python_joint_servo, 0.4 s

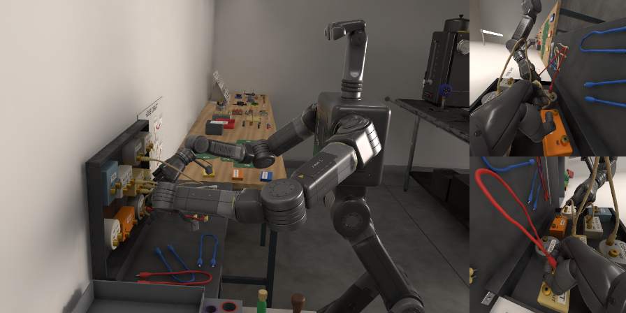R joints 45 18 -40 81 52 -51 -74, 627 -53 945, 72 -1 -69, 1 100 -1, 0, tips 18 42 106, 19 51 108, 7 45 62, -11 43 56, -22 42 51. L joints 63 48 -71 73 130 -47 -120, 586 192 954, 61 -31 -73, 28 95 -17, 5, tips 18 -32 106, 18 -62 108, 6 -43 74, -10 -40 66, -21 -39 60. Torso joints 352. Base. Camera 326 1339 1513, 2 -96 -29, -100 -3 4
right.servo_j([0.788, 0.320, -0.691, 1.410, 0.902, -0.893, -1.285])
right.gripper.move(0.000)
right.move_thumb(0.018, 0.042, 0.106)
right.move_index(0.019, 0.051, 0.108)
right.move_middle(0.007, 0.045, 0.062)
right.move_ring(-0.011, 0.043, 0.056)
right.move_little(-0.022, 0.042, 0.051)
left.servo_j([1.107, 0.831, -1.246, 1.283, 2.271, -0.829, -2.099])
left.gripper.move(0.005)
left.move_thumb(0.018, -0.032, 0.106)
left.move_index(0.018, -0.062, 0.108)
left.move_middle(0.006, -0.043, 0.074)
left.move_ring(-0.010, -0.040, 0.066)
left.move_little(-0.021, -0.039, 0.060)
torso.move(0.352)
base.move(0.000, 0.000, 0.000)

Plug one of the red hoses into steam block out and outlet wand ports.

right.servo_j([0.753, 0.344, -0.690, 1.489, 0.873, -0.910, -1.239])
right.move_thumb(0.019, 0.053, 0.099)
right.move_index(0.022, 0.039, 0.100)
right.move_middle(0.007, 0.045, 0.063)
right.move_ring(-0.011, 0.044, 0.055)
right.move_little(-0.021, 0.041, 0.052)
left.servo_j([1.110, 0.830, -1.248, 1.282, 2.269, -0.829, -2.095])
left.move_thumb(0.017, -0.031, 0.107)
left.move_middle(0.006, -0.043, 0.075)
left.move_little(-0.021, -0.039, 0.059)
